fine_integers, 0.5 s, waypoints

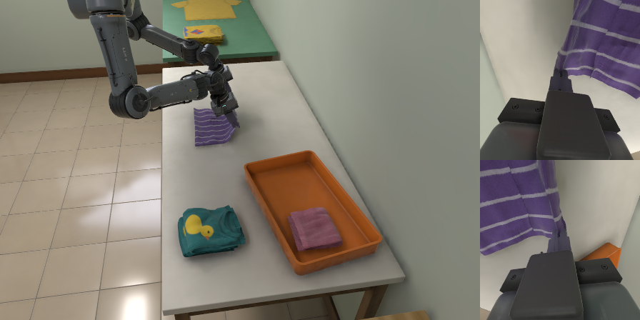R 412 -119 85, 40 0 -92, 92 0 40, 3. L 425 115 84, 40 0 -92, -92 0 -40, 3. Base. Camera 228 -1386 933, 12 77 -63, 99 -16 0
41243,-11941,8483,19917,19918,4158,274,42507,11546,8363,-19891,19956,-4127,271,0,0,0

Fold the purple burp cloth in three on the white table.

36404,-11941,9831,18250,18272,6585,522,37658,11518,9761,-18197,18269,-6491,523,9,55,2
